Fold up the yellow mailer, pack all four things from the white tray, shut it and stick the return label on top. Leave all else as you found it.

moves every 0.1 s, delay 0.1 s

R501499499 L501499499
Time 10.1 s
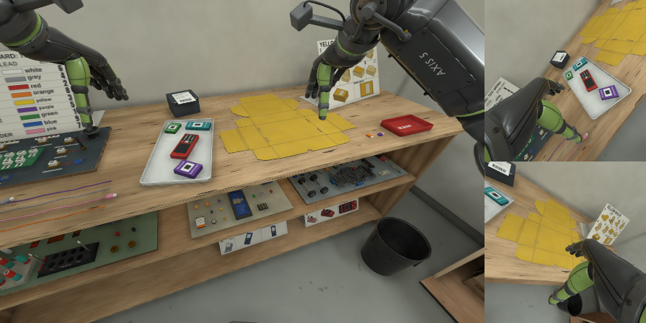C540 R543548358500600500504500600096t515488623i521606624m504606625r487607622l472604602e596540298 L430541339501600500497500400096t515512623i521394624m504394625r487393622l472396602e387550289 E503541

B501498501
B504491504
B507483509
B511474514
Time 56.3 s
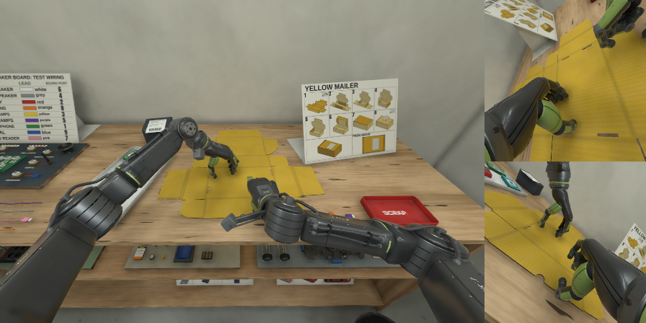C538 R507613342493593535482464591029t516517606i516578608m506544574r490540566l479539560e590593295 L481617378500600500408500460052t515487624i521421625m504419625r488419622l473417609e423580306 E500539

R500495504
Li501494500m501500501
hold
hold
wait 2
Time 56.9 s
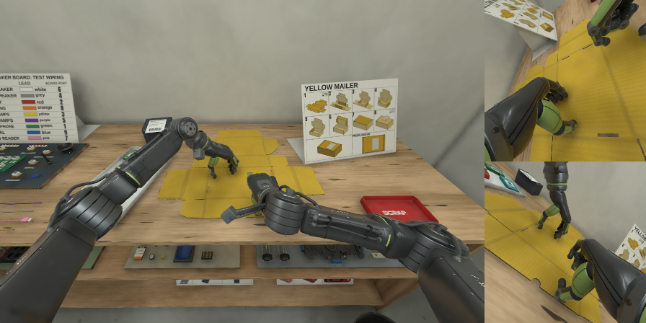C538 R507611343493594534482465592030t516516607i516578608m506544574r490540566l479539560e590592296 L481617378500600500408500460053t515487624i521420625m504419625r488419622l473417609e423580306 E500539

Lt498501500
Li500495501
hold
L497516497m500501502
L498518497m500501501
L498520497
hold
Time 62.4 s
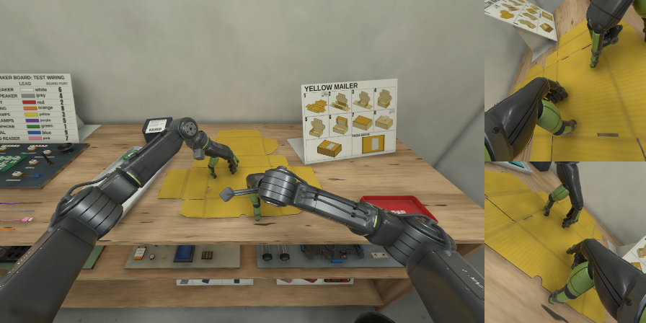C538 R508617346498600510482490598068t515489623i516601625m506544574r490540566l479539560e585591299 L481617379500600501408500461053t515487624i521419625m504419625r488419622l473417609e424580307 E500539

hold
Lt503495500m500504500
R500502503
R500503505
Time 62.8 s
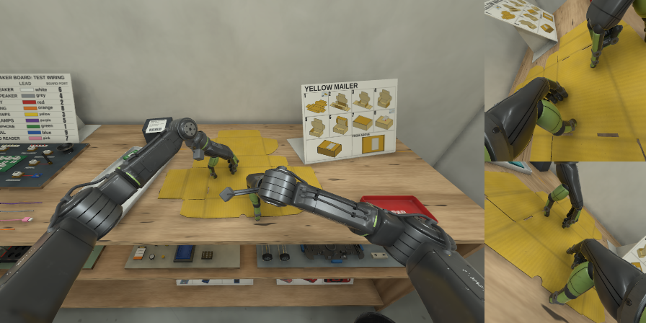C538 R508617346498600510482490598068t515490622i516601625m506544574r490540566l479539560e585591299 L481617379501600501408501461051t516486624i521420626m504420625r488419622l473417609e423580307 E500539

R500502506
R500502506 Lt502497501
R500501506 Lm500501500
R501499505 Lt501498501i501498500
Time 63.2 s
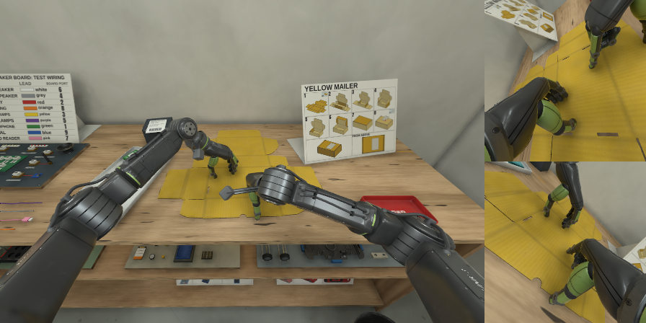C538 R507617347498600509482490598069t515489622i516601625m506544574r490540566l479539560e585591300 L481617379500600500408500460049t516484624i521419626m504422625r488419622l473417609e423580307 E500539

R501497505
R501495505 Lt501499500m500499500
R500493504t500502500 Lt501500501i500499501
R500491503t500498501 Lm500498501
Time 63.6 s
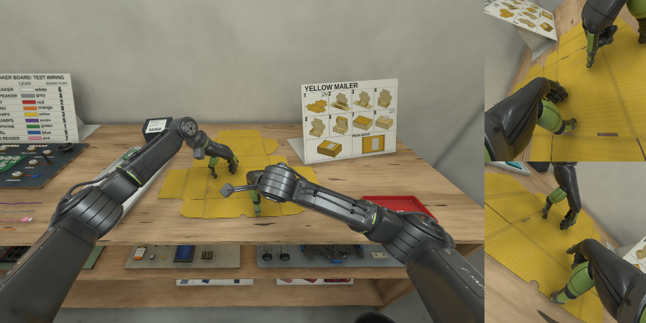C538 R508615348498599510482489598066t515492623i516601625m506544574r490540566l479539560e585590300 L481617378499600500408499460049t516485624i521419625m504422625r488419622l473417609e424580307 E500539

R500489503t501497501 Li500499501m500497501
R500488504t501496500 Lt501500500m500497501
R500491504t500498500 Lt501501500
Lm500496501
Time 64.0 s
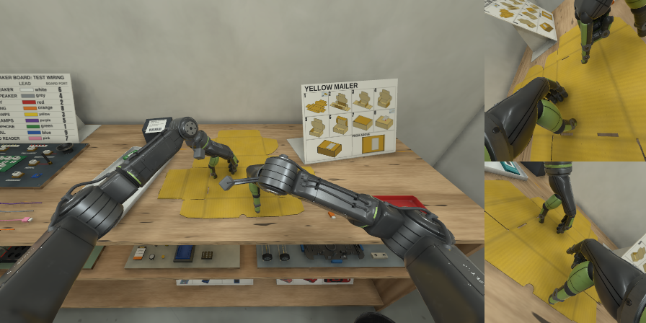C538 R508610349498599511482489598070t515488623i516602625m506544574r490540566l479539560e584587301 L481617378500600500408500460049t516485625i521419625m504422625r488419622l473417609e424580307 E500539

Lt500501500
Lt500502500i500499501
Lm500495501
hold
Lt500502500m500495501
Li501499500
Lt500502500
hold
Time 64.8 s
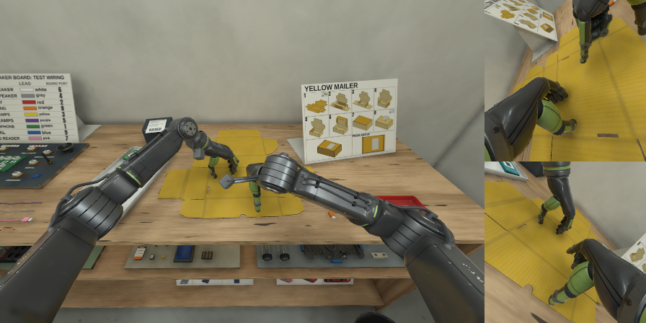C538 R508610349498599511482489598070t515488623i516602625m506544574r490540566l479539560e584587301 L481617378500600500408500460051t515486624i521420625m504420625r488419622l473417609e423580307 E500539

Lm500496501
Lt500503500
hold
Lm499495501
Lt500503501i501499501
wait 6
Lt499504500
Li501498501m500497501
Lm500497502
Lt499504501
hold
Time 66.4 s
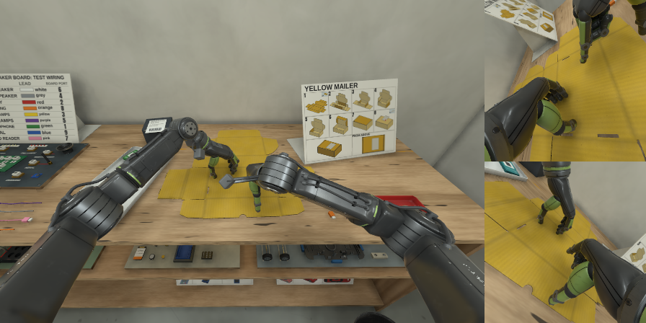C538 R508610349498599511482489598070t515488623i516602625m506544574r490540566l479539560e584587301 L481617378500600500408500460052t515486624i521420625m504419625r488419622l473417609e424580307 E500539

Lm500497502
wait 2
Li500497501
Lm500497501
hold
Lt499504499
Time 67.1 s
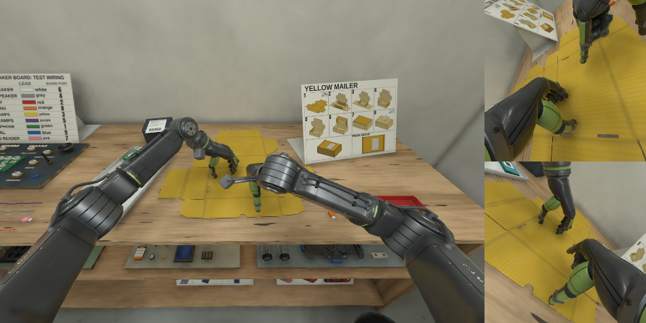C538 R508610349498599511482489598070t515488623i516602625m506544574r490540566l479539560e584587301 L481616378500600500408500460051t515486625i521421626m504419626r488419622l473417609e424580307 E500539

Li501496500m501498501
hold
Lt499504500
hold
Li500496500
Lt498503501
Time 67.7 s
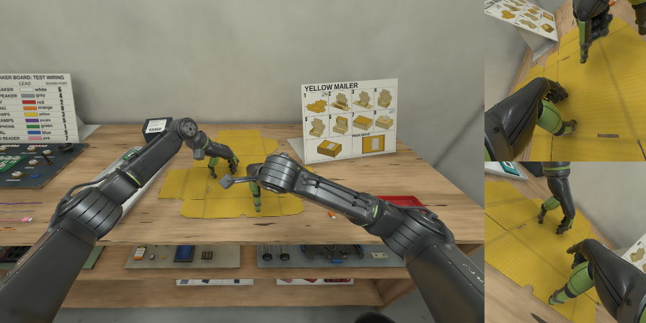C538 R508610349498599511482489598070t515488623i516602625m506544574r490540566l479539560e584587301 L481617378501600500408501460053t515487624i521420625m504419625r488419622l473417609e423580307 E500539

R499501499501498500500t500514502i499492501
R498503491503491501500t500517500i499488501
R498505484504485502500t500516497
R498506482505483503500t500511491 Lm501499501
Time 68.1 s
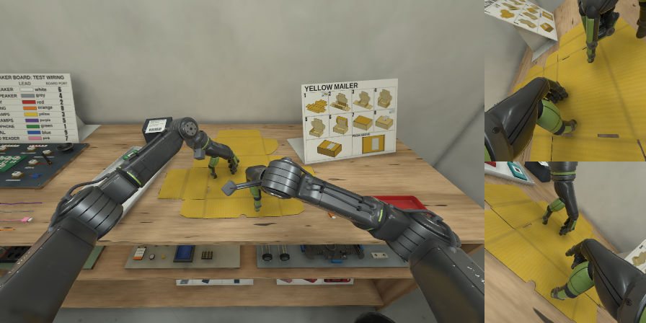C538 R507611345495599514470485594048t515504623i515590627m506544574r490540566l479539560e588589299 L481617378500600500408500460052t515487625i521420625m504419625r488419622l473417609e424580307 E500539

R498506482505482503500t501512484i500494491
R499506481505482502500t501508487i501491486e524501484 Lt498503500i500495501
R498507483505484502500i501490483e521500485
R497508488503488502500t500504498i501496499l500500499
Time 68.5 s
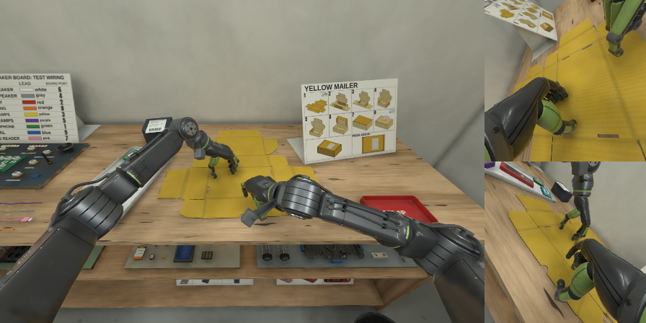C538 R506613338488597520450477583033t516515609i515581616m506544574r490540566l479539560e596590293 L481616378500600500408500460052t515487625i521420625m504419625r488419622l473417609e423580307 E500539

R498510495502492502500t500500499i500504503
R499512501501496501500t500501500i500499499 Lm500500501
R500512505t500507499i501489492m500500498r500500498l501500499
R500507504t500515497i502481490m500500497r500500497l501500497
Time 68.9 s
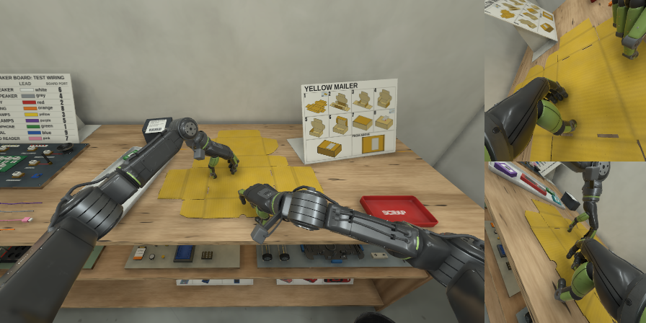C538 R505618336484596521442474577030t516516607i516579613m506544574r490540566l478539559e600592289 L481617378500600500408500460052t515487624i521420625m504419625r488419622l473417609e423580307 E500539

Rt500498500i500503498m500500499r500500499l501500500
Rt500493500i499508499m500500502r500500502l500500502
Rr500500502l500500502
Lm500500501
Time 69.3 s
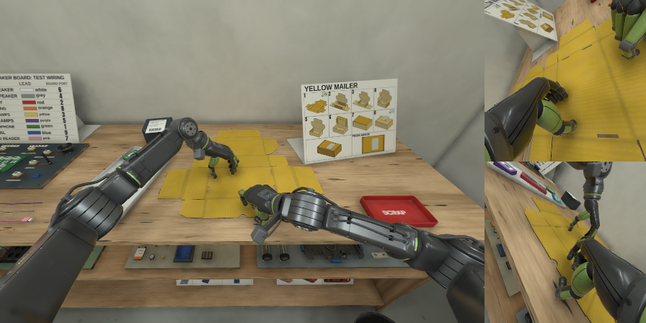C538 R505619336484596521442473577029t516517607i516577607m506544574r490540566l479539559e600592289 L481617378500600500408500460052t515487624i521420625m504419625r488419622l473417609e423580307 E500539

Li500494500
R499500502
Lt499502500i501494500
R499500502 Lm501501501
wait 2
Lm500501501
R500502502
R499503502
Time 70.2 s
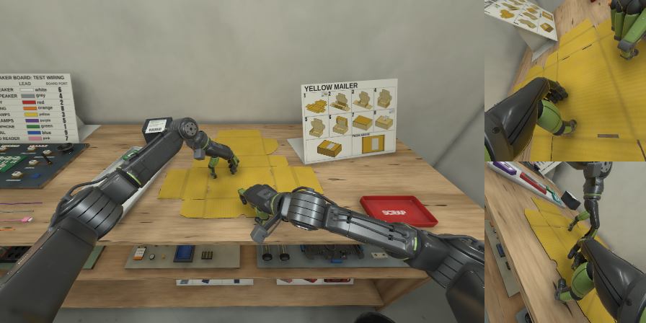C538 R505619336484596521442473577030t516516607i516578607m506544574r490540566l479539559e600592289 L481617378500600500408500460053t515487624i521420625m504419625r488419622l473417609e423580307 E500539

R500504502 Li501494501
R500503501
R500503501 Li501493501
R500503501 Lt499501500
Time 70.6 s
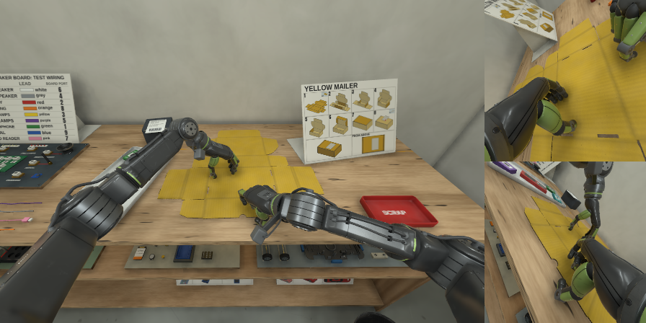C538 R505620336484596521442474577030t516516607i516578607m506544574r490540566l479539559e600593288 L481617378500600500408500460053t515487624i521420625m504419625r488419622l473417609e423580307 E500539

R500504501
R499505501 Lm500502501
R500500502
R500500502
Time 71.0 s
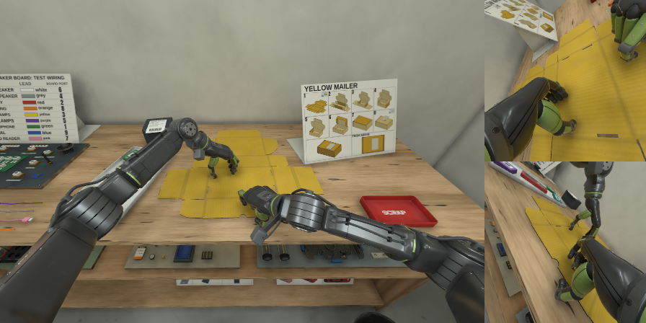C538 R505620336484596521442474577029t515517607i516578607m506544574r490540566l479539559e600593289 L481617379500600500408500460052t515487624i521420625m504419625r488419622l473417609e423580307 E500539

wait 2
Lt499501501
Lm500503501
hold
R499502503
